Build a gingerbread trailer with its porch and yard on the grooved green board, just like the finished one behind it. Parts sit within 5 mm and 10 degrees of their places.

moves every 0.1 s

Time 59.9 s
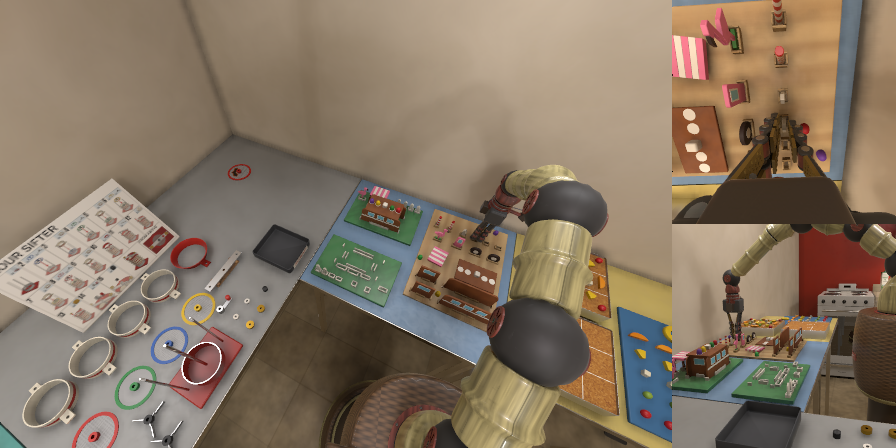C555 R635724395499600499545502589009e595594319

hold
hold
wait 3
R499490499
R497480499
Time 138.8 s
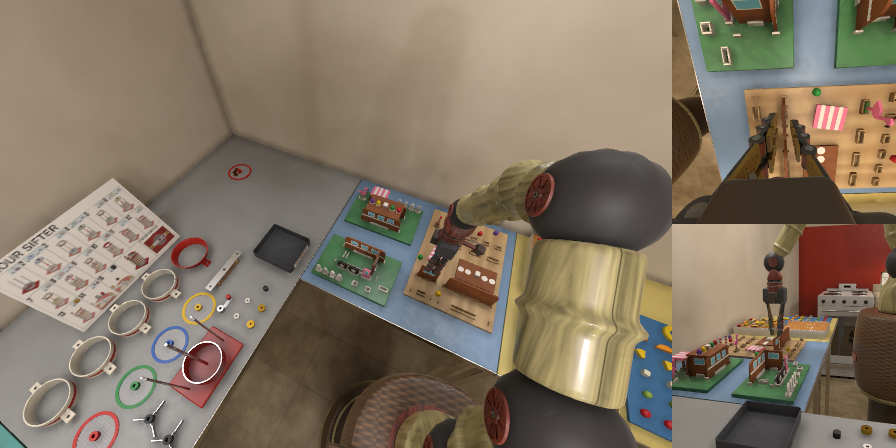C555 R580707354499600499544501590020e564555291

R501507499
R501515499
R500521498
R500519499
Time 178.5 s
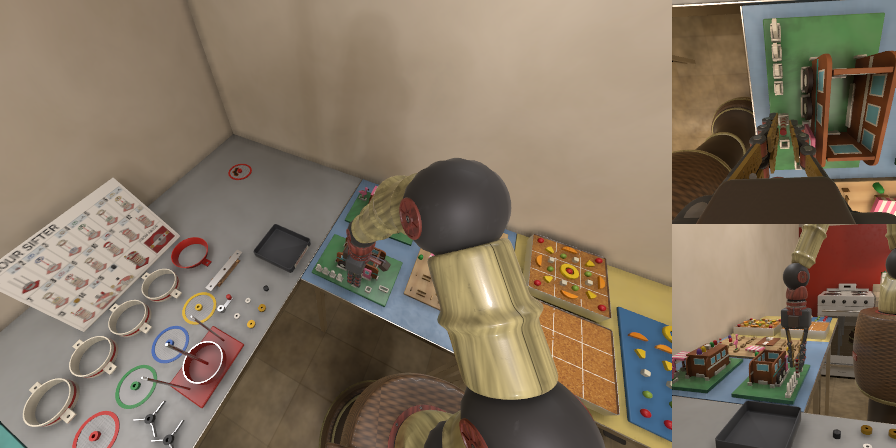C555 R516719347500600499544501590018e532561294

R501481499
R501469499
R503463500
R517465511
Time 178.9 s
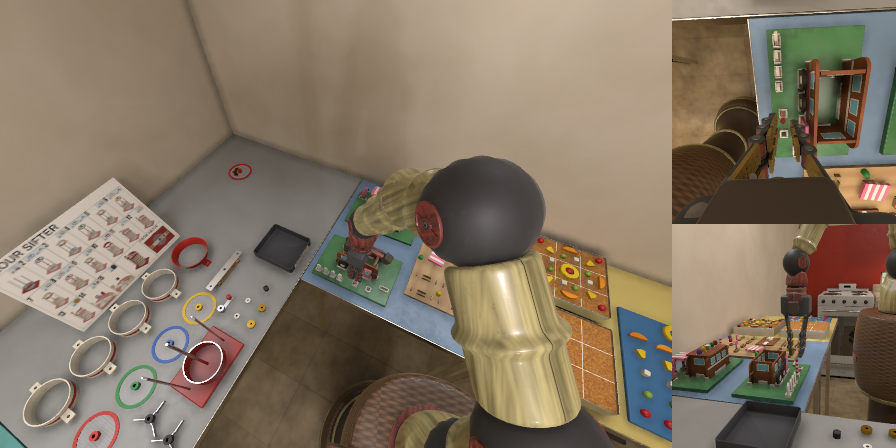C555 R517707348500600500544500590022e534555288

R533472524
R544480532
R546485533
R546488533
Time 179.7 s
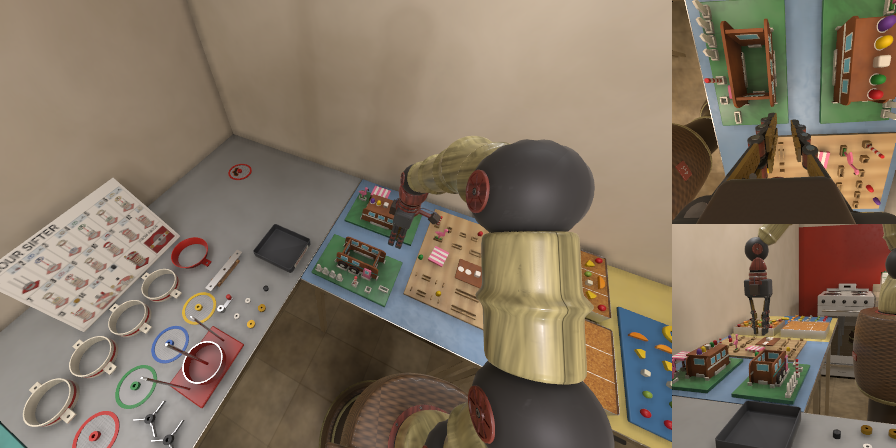C555 R552697375499600499544502590022e550557296

R546497533
R546498532
R546499532
R546501532501500500500
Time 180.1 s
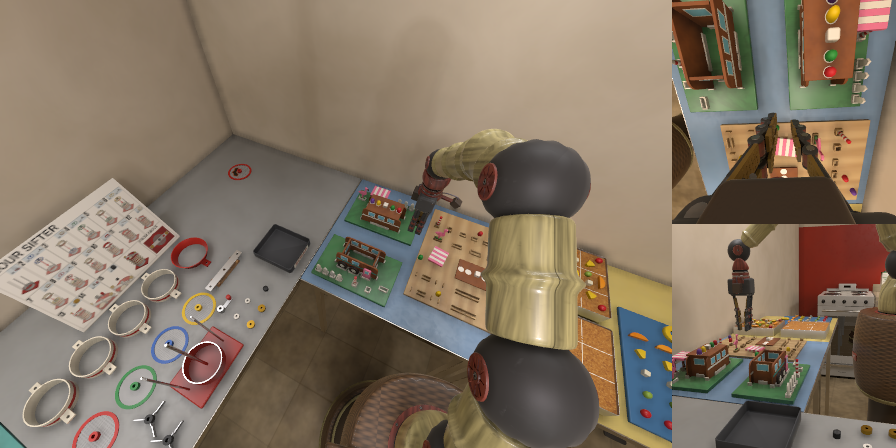C555 R571697389499600499544502590022e558563305

R546502533
R546505533
R546507532
R544510531
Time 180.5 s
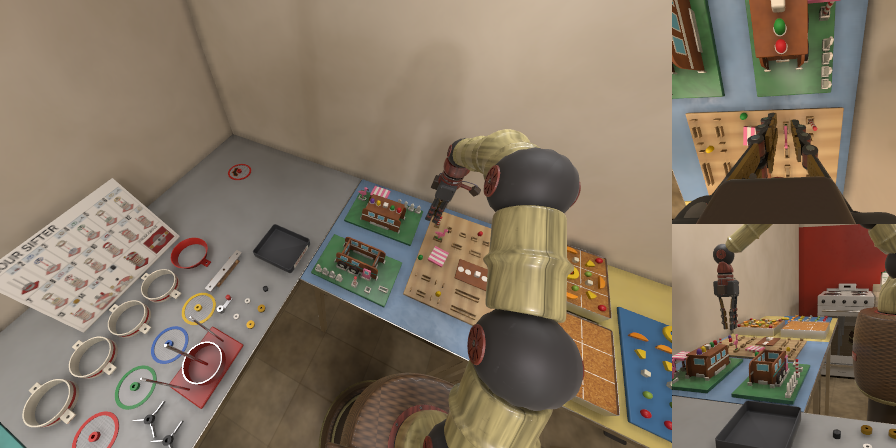C555 R589700403498600499544502590022e568574314

R542512529
R534517523
R524521516
R512518508
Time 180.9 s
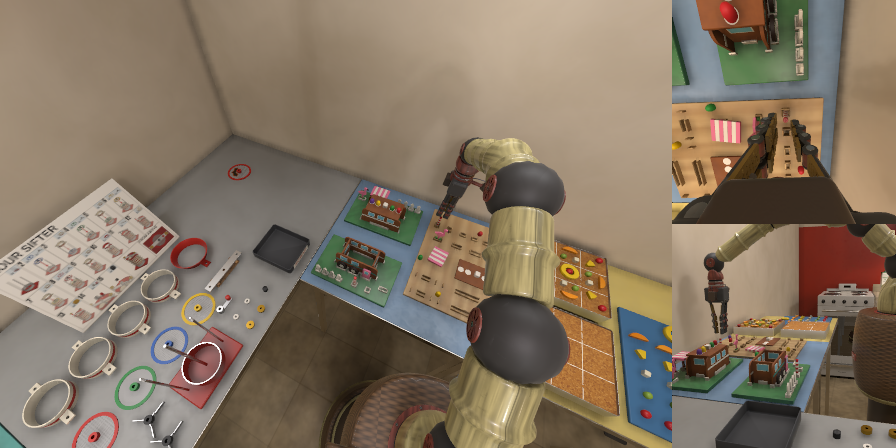C555 R602708412498600498544502590022e575587322

R503513502
R499505499
hold
hold
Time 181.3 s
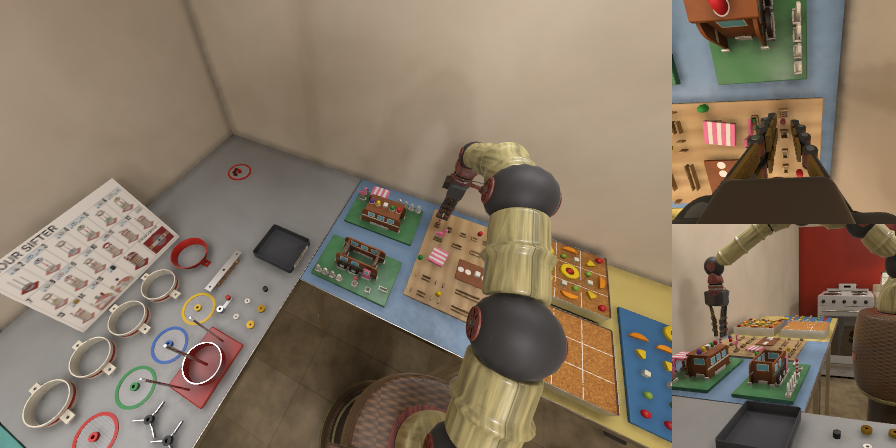C555 R602711412499600499544501590022e576590324

hold
hold
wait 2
R499498498
hold
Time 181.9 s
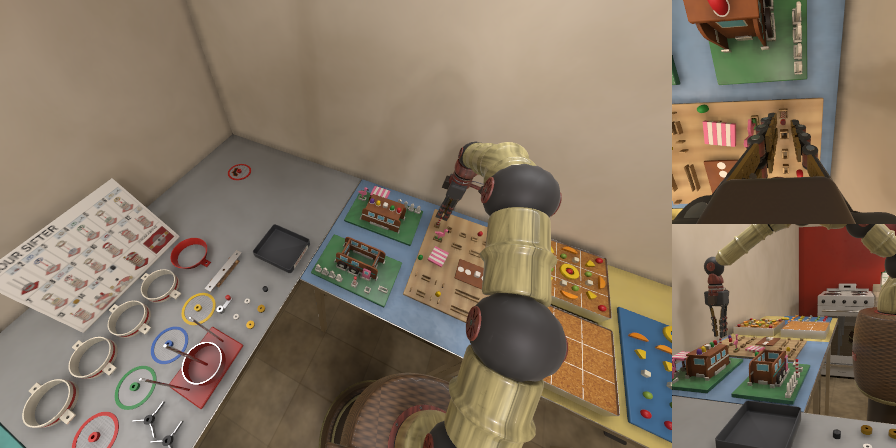C555 R602711412499600499544501590022e576590324

hold
hold
R500507499
R500516499
R499522498
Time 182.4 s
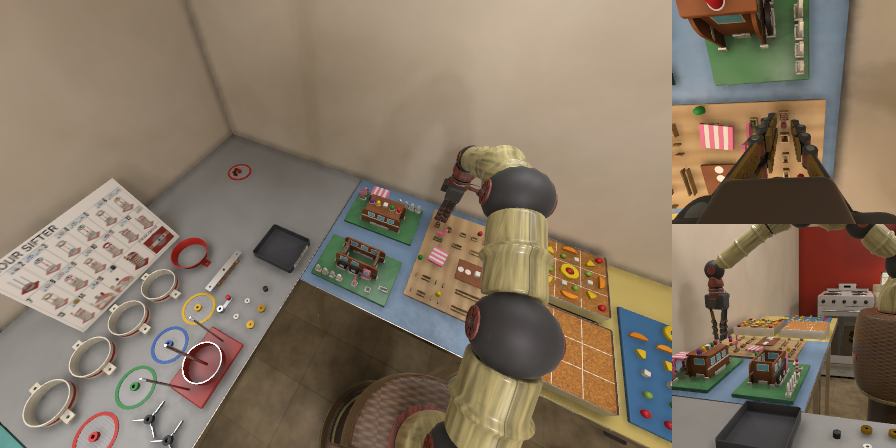C555 R602715412499600499544501590022e576592325

R500519499
R500510499
R500502499
hold
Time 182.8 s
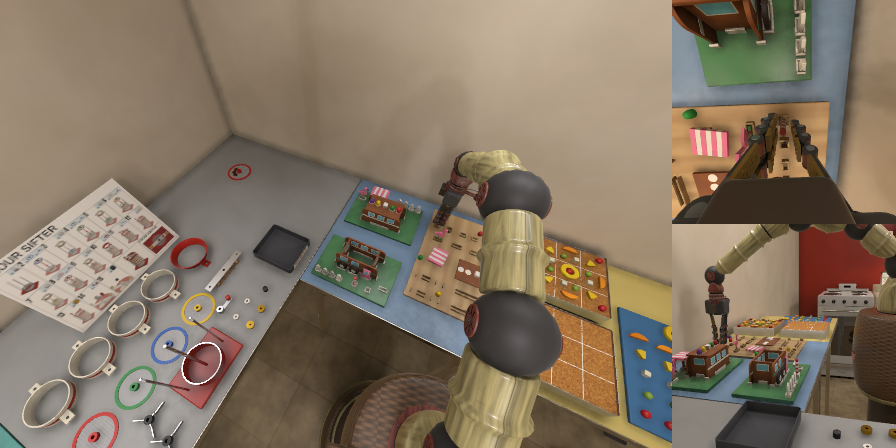C555 R601720412499600499544501590022e576595326

R500498498500500500486
hold
hold
hold
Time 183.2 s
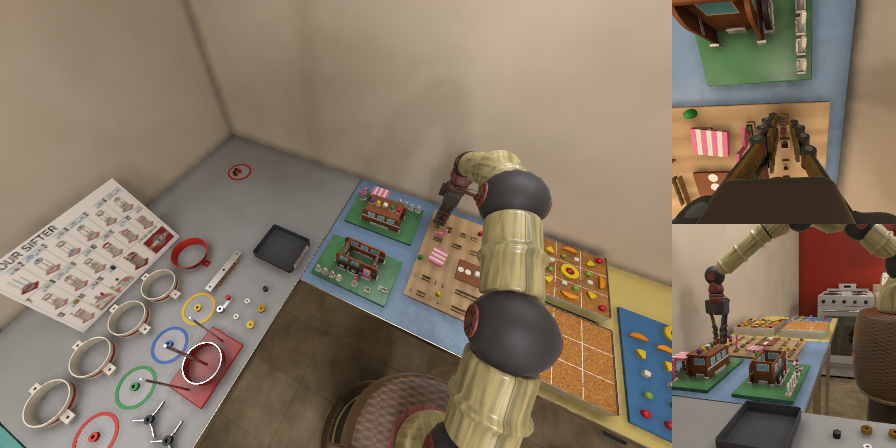C555 R602720412499600499544501590016e577595326

hold
hold
hold
hold
R500490499
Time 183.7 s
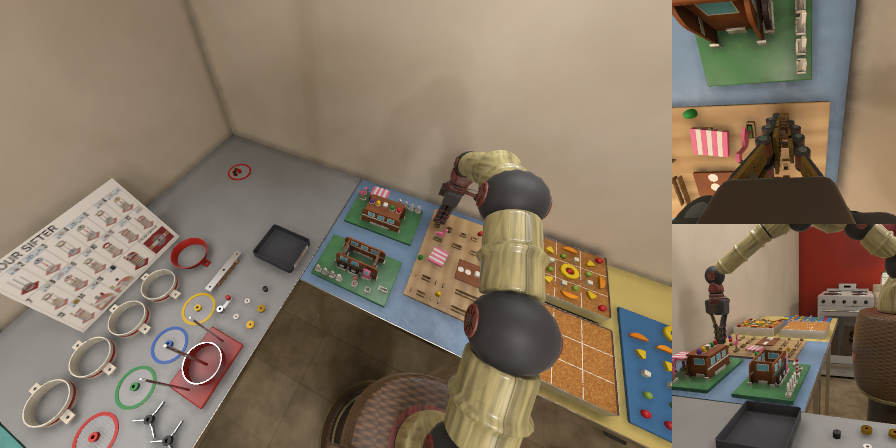C555 R601720412499600499544501590008e576595326

R499481498
R494470493
R487465486
R477465477
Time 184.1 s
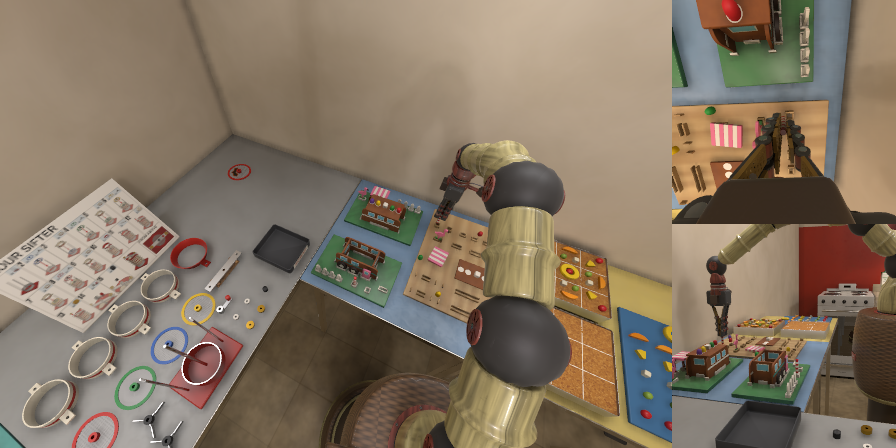C555 R599710409499600500544501590008e574586322

R468470469
R462477464
R461480463
R460483463
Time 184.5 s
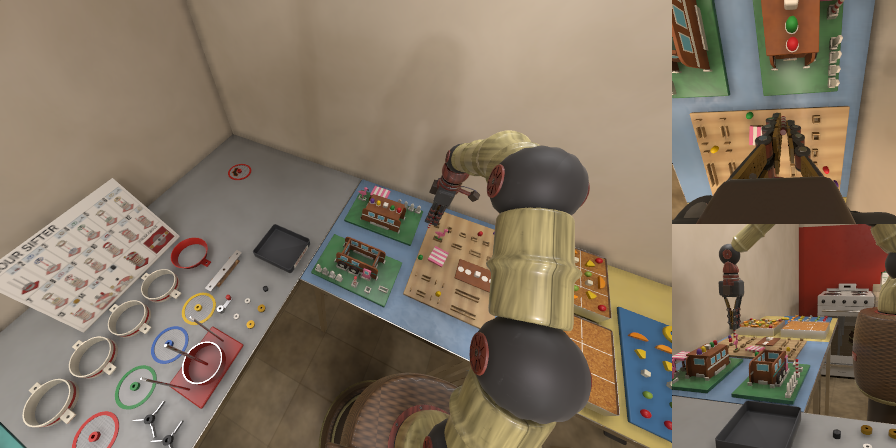C555 R583699395500600500544500590008e567570311

R460485462
R459487461
R460490461
R459491461
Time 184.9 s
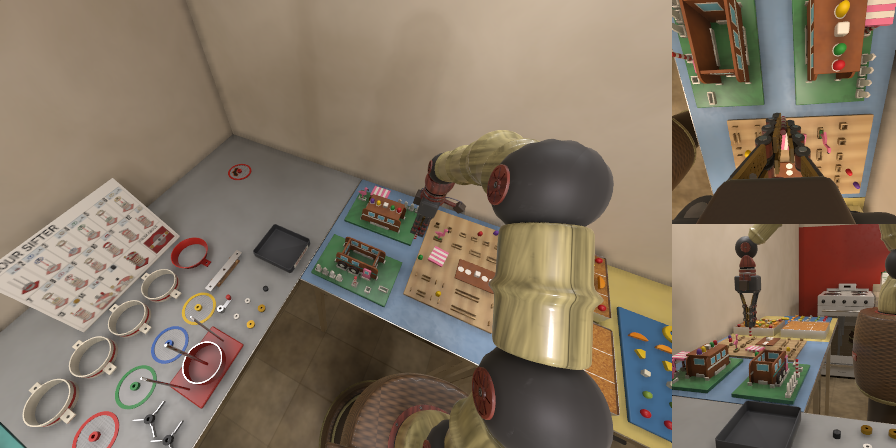C555 R569695381500600500544500590008e558559300

R459493461
R459495461
R459497460
R459500461
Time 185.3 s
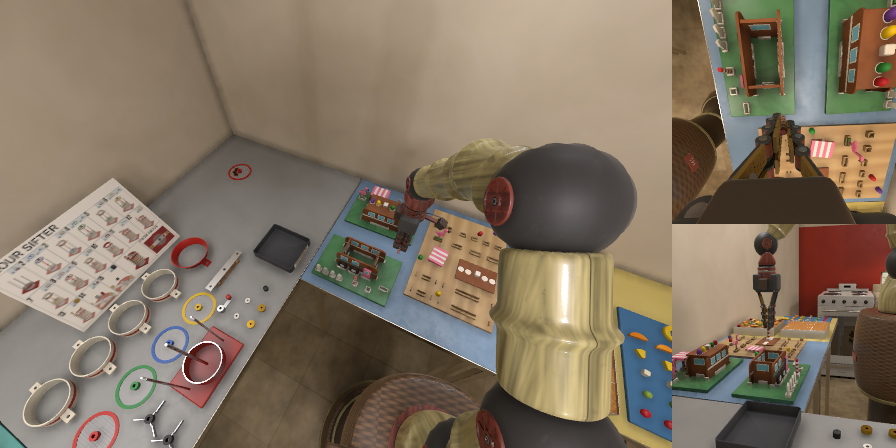C555 R550693364500600500544500590008e550552289

R459503461
R460507461
R461512462
R465522465
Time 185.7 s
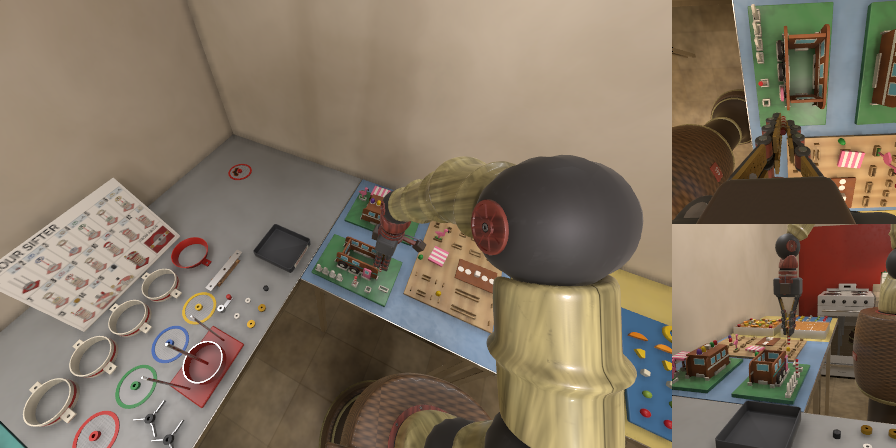C555 R536696350500600500544500590008e544549281

R470530472
R481535482
R492533491500500500500
R499525496
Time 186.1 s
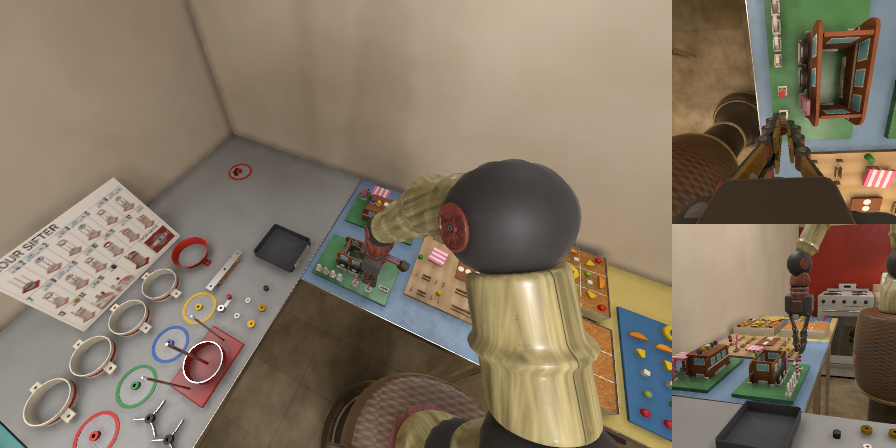C555 R527711342501600499544500590008e539553285

R500515498
R500506499
hold
hold
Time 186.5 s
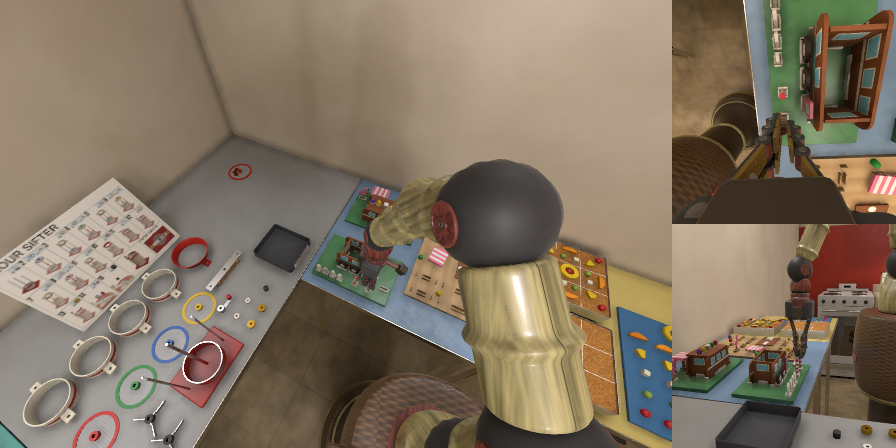C555 R527714342500600499544500590008e538556288

hold
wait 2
R502498499
hold
Re500499510
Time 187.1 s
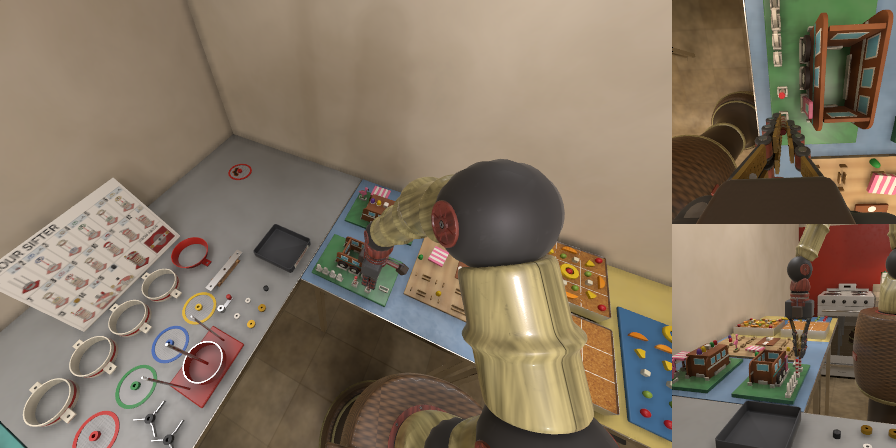C555 R527714342500600499544500590008e538556288

hold
hold
hold
R501499499
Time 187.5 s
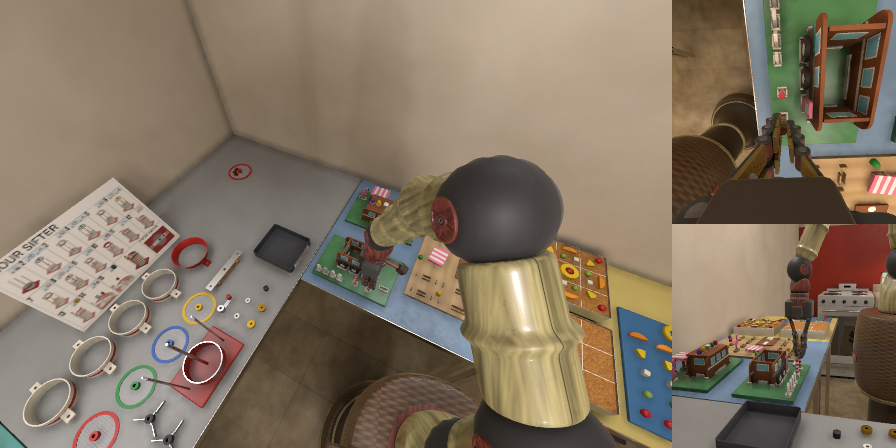C555 R527714342500600499544500590008e538555289

R501500498
R501501499
R500503499
R500504499
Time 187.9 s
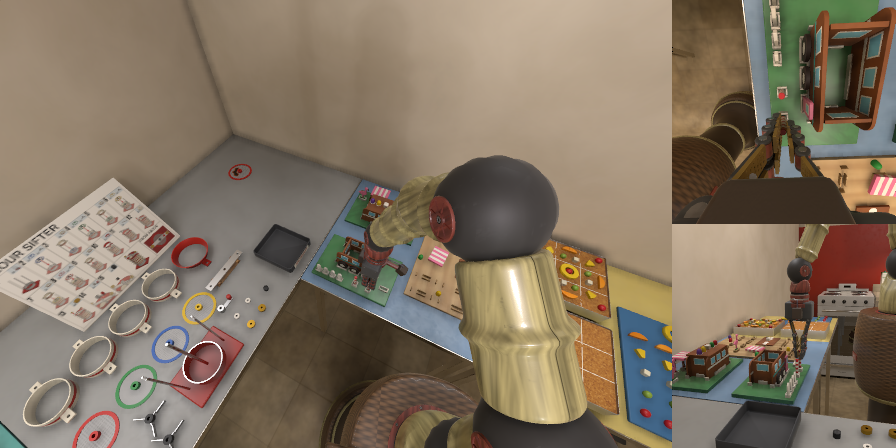C555 R527716342500600499544500590008e538556289

R501504498
R501504499
R501504499
R500504499
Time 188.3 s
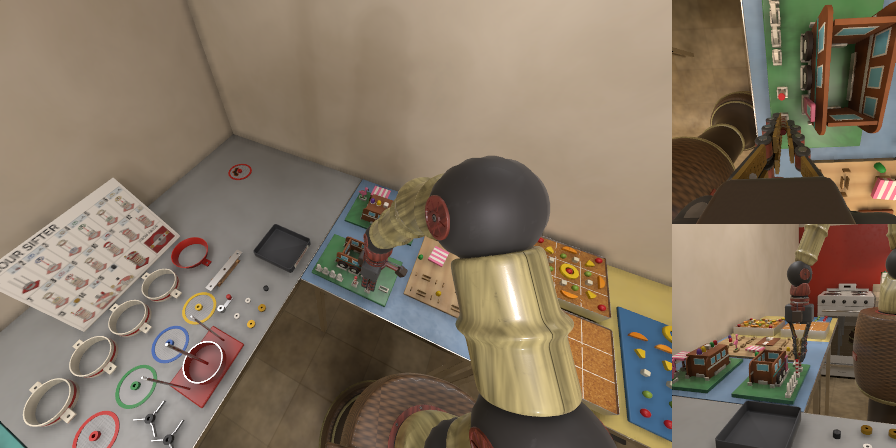C555 R527718342500600499544500590008e538557291

R500504499
R501503499
hold
hold
R501499498500500500510
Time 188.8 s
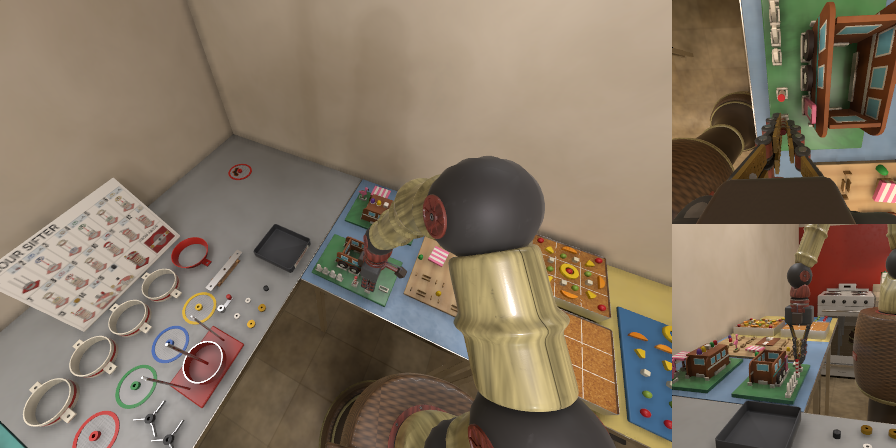C555 R527719342500600500544500590008e537558292

hold
hold
hold
hold
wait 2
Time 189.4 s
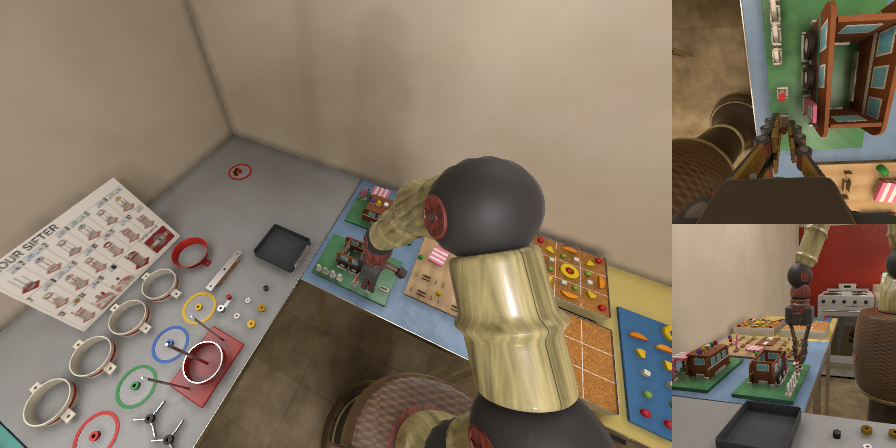C555 R527719342500600499544501590014e537558292

hold
hold
hold
R500490499500500500540
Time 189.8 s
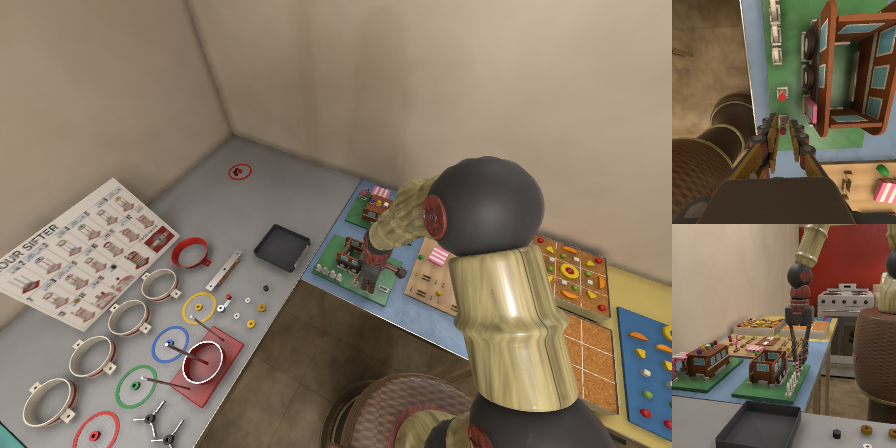C555 R527719342500600499544501590018e537558292

R501480499500500500540
R501469499500500501540
R502465499500502501540
R506469502500508500540
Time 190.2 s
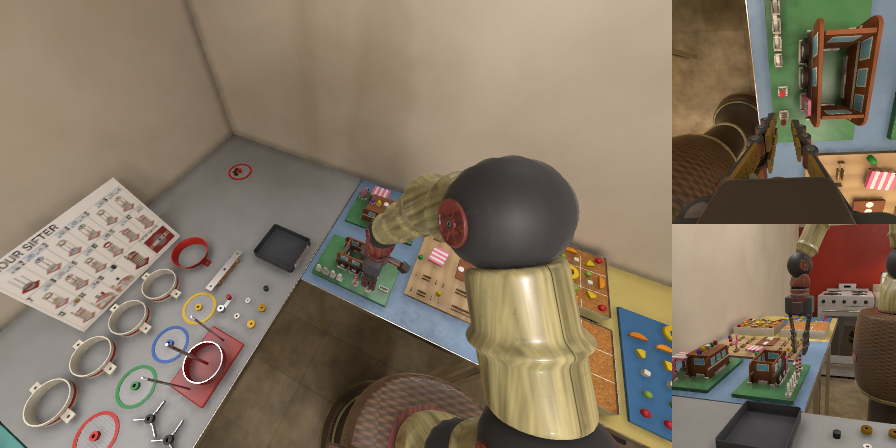C555 R527709342499600500545501589026e539552285

R511479504500514500540
R515488506500518500540
R515492507500520500540
R515495506500520500500
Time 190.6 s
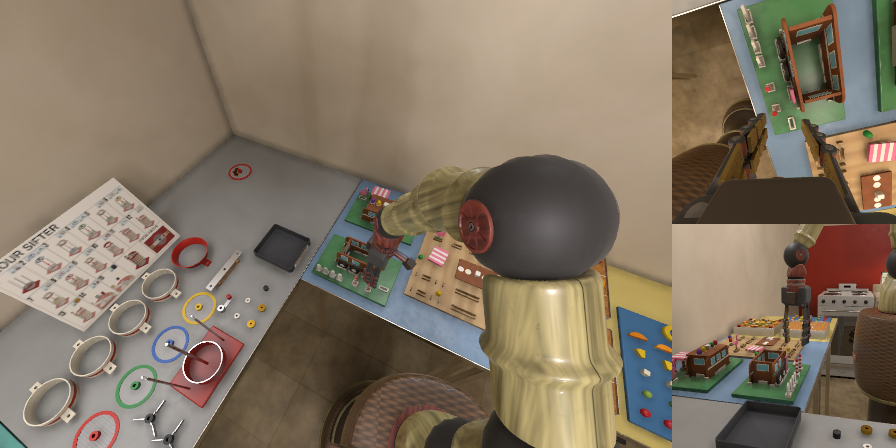C555 R531703344499600500562501579057e542550282

R515496505500519500500
R515496505500519500500
R515496505500519499500
R514497505500519499500
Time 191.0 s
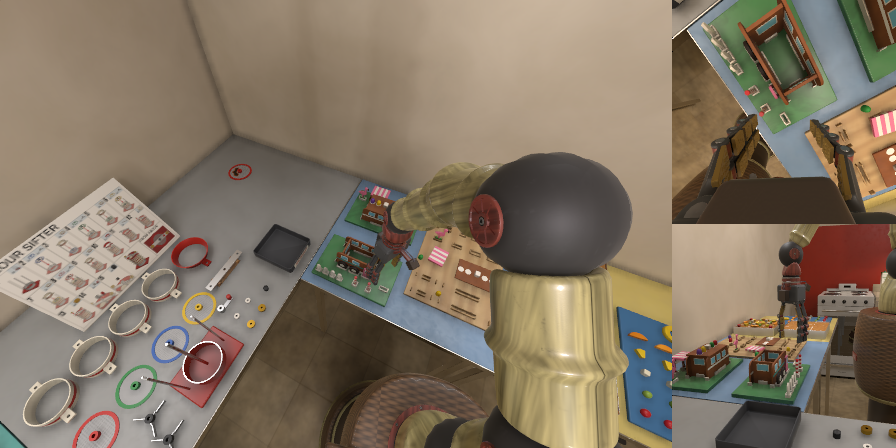C555 R538702347499600500583501555083e544550283

R514498506500519500500
R515498506500519500500
R515498506500519500500
R515498505500519500500
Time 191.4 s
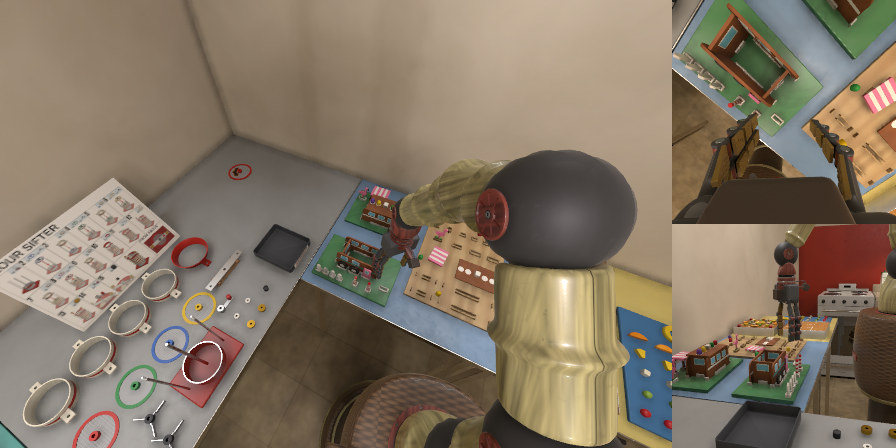C555 R543702350499600499595501531083e547550285

R514499505500519500500
R514499505501519500500
R515499506501519499500
R515499505500519499500
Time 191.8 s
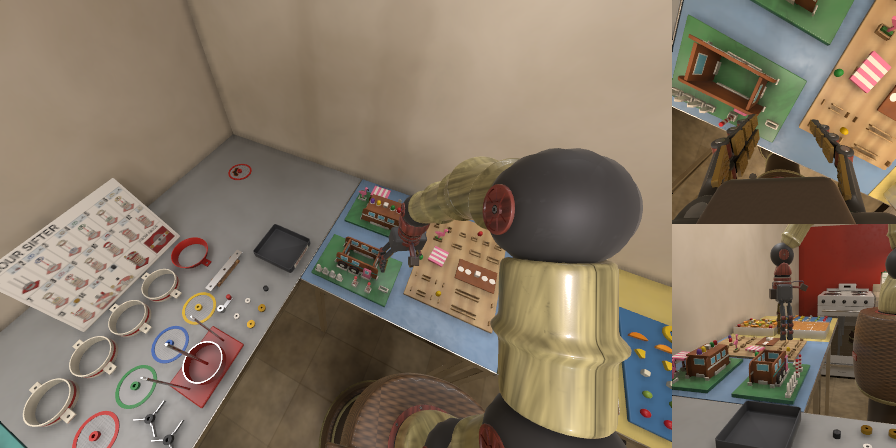C555 R548702352499600500600501507083e549551286

R515499505500519500500
R514500505500519500500
R514500506500519500500
R515500506500519500500
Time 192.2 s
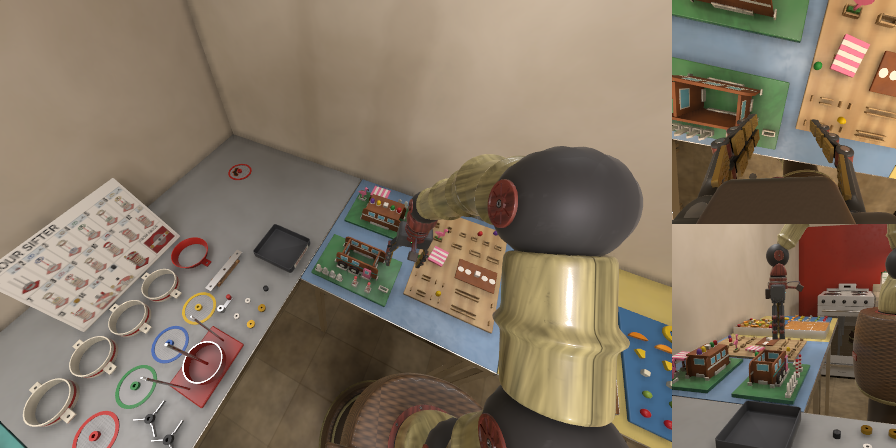C555 R555702356500600500597500476083e552552288

R515500505500519500500
R515500504500519500500
R514500505501519500500
R514500506501519499500
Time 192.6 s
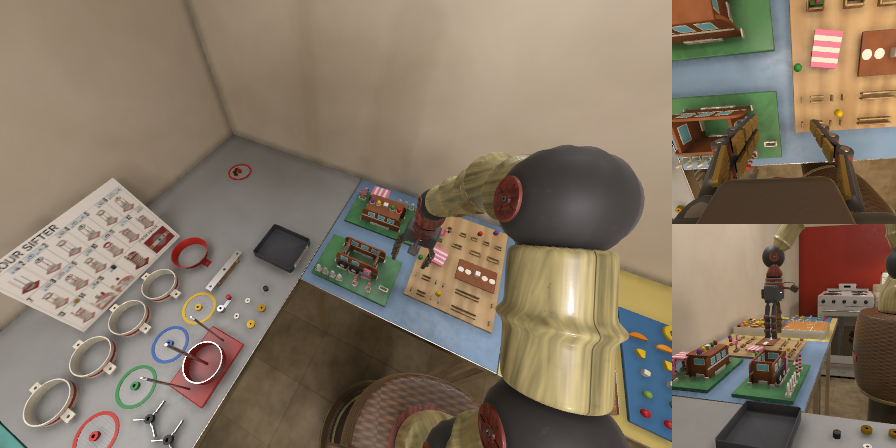C555 R560703358499600500588500453083e554554290

R515501505500519499500
R515501505500519500500
R514501505500519500500
R514500506500519500500
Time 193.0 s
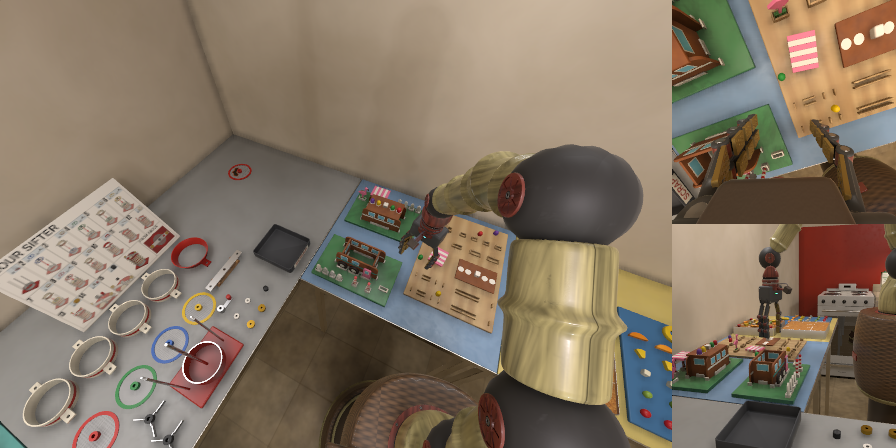C555 R565704361500600500572500431083e557555293

R514501505500518500500
R515502505501518500500
R515501506501519500500
R515501506500519500500
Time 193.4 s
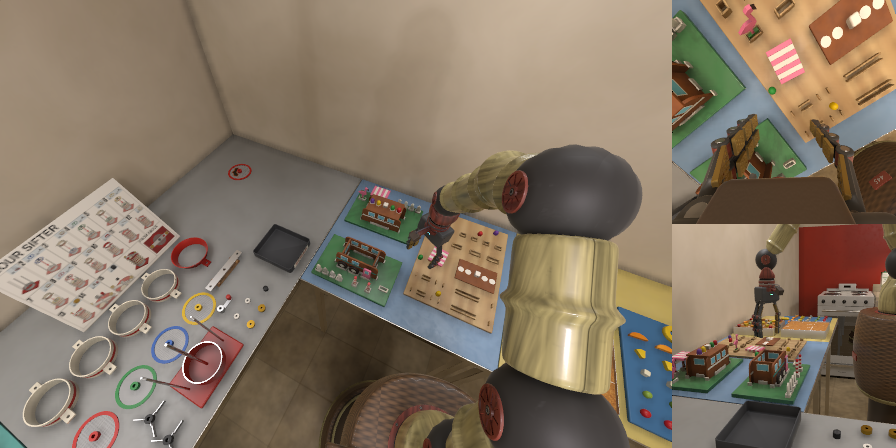C555 R571705363500600500551500414083e560557295

R514502505500519500500
R514503505500519500500
R515502505500519500500
R515503505500519500500
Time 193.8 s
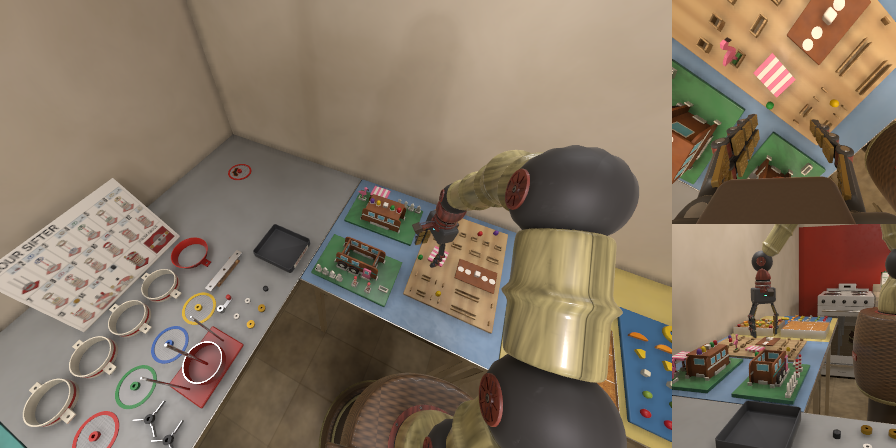C555 R577707366500600500522500402083e563559297

R515504505500519499500
R514504506500519499500
R514504505501519500500
R514504506501519500500
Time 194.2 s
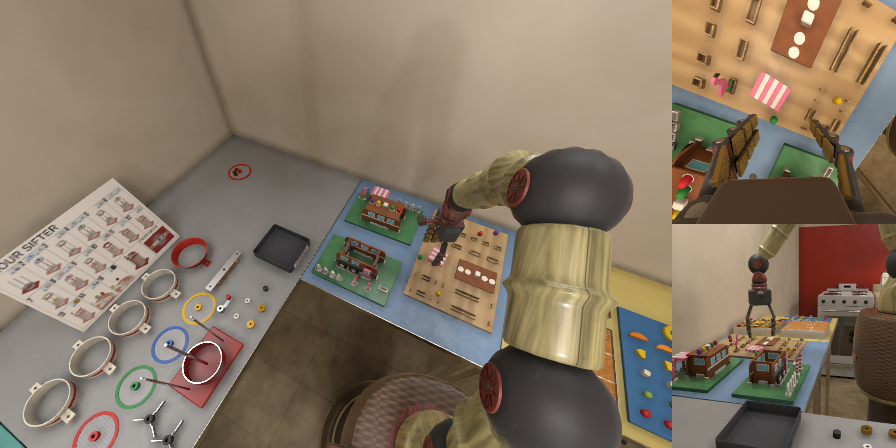C555 R582709369500600499498499400083e566562300

R514504505500519500500
R514505505500518500500
R514506506501518500500
R514508505500519500500
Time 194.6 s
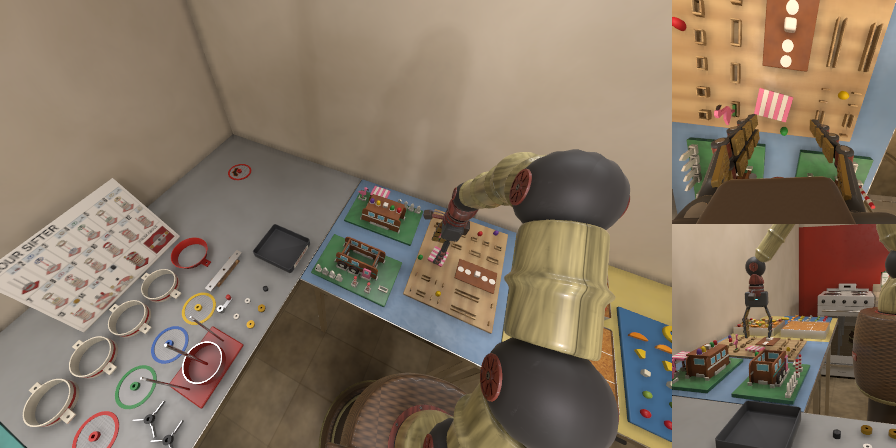C555 R589712372500600500468500405083e569565303

R514510505500519500500
R513514505500517499500
R511517504501515499500
R507516502501509500500
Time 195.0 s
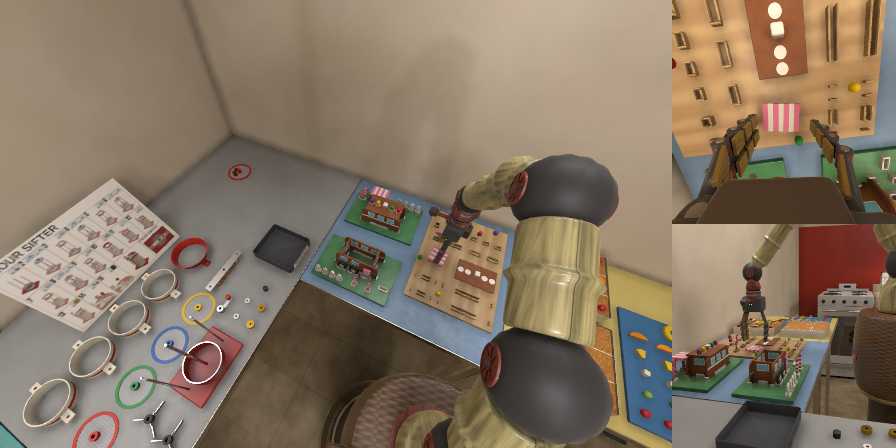C555 R594718374500600499445499416083e572571307

R503512500
R501505499
R500501499
hold
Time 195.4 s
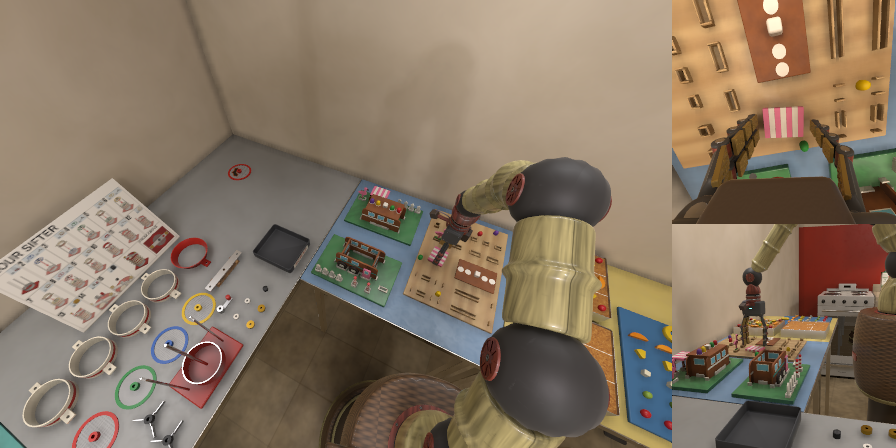C555 R595722374500600500443500418083e573573308

hold
hold
R500503499
R500508499
R500511499
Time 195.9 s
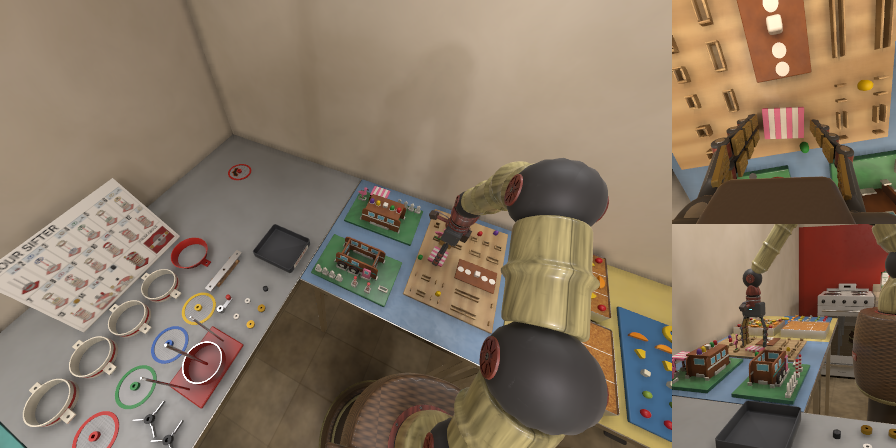C555 R595724375500600500443500418083e574574310

R500510499
R500506498500501500500
hold
hold
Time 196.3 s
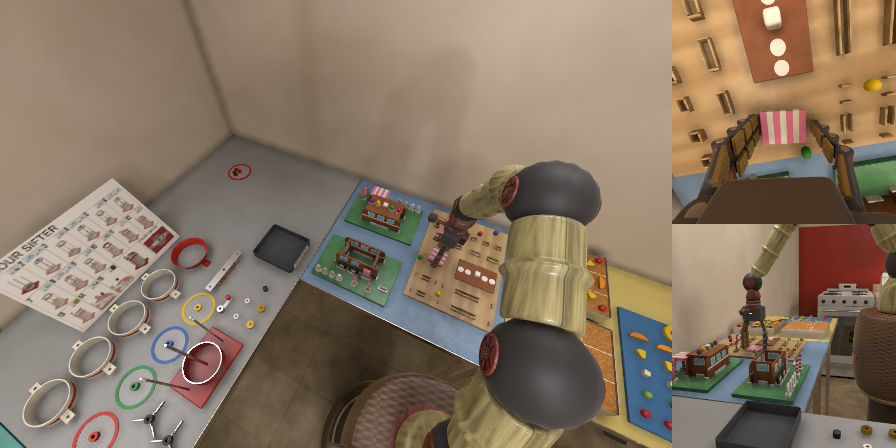C555 R594727374500600500443499418083e574576311

R500498499500500500485
hold
R500498500
hold
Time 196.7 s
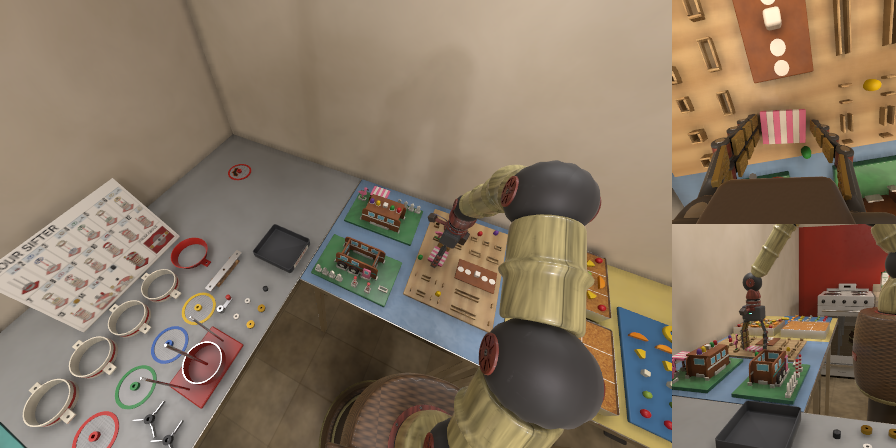C555 R594727375500600499442499418083e574576311

hold
hold
hold
hold
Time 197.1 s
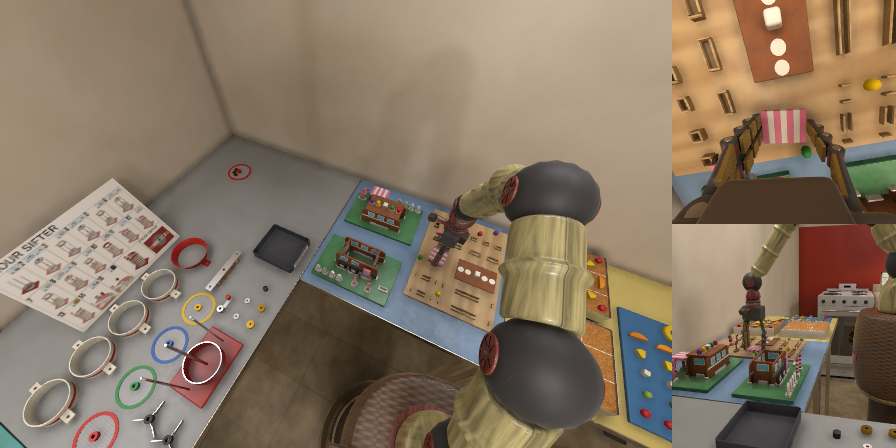C555 R594727375500600499443499418070e574576311

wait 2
R500490499
R498481498500498500500
R490472495500492500500
R479471491500486500500
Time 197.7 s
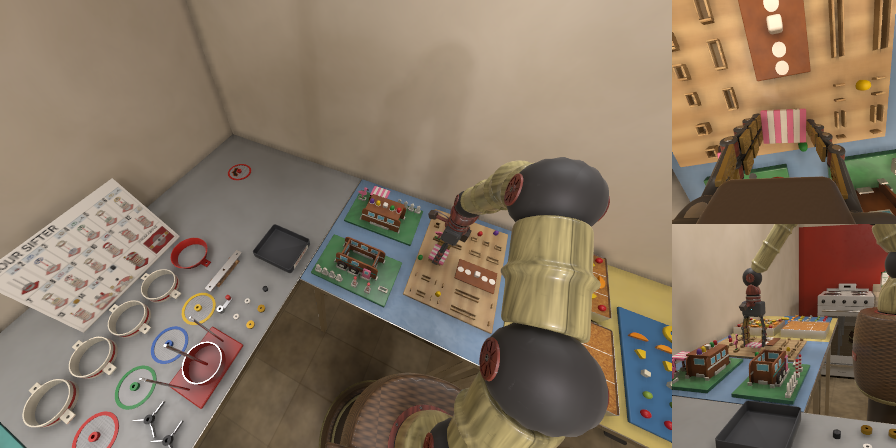C555 R593721374500600499446499416070e572572308

R473473490500482500500
R471479489500481500500
R472484489500481500500
R472486489500481500500
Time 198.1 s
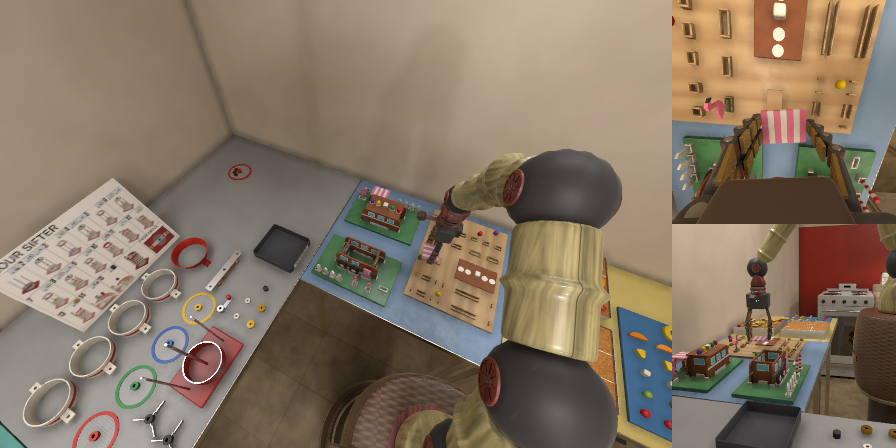C555 R582712370501600500470500405070e565564302

R472487489500481501500
R472488489499480501500
R473489489500480501500
R473490489500481500500
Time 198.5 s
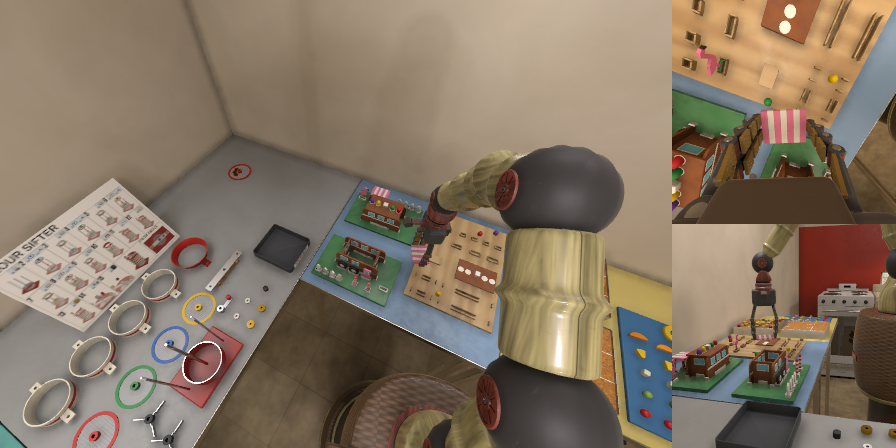C555 R572708366500600500495500400070e559559297

R473490489500481500500
R472490490500481501500
R473492489499481501500
R473493489499481501500
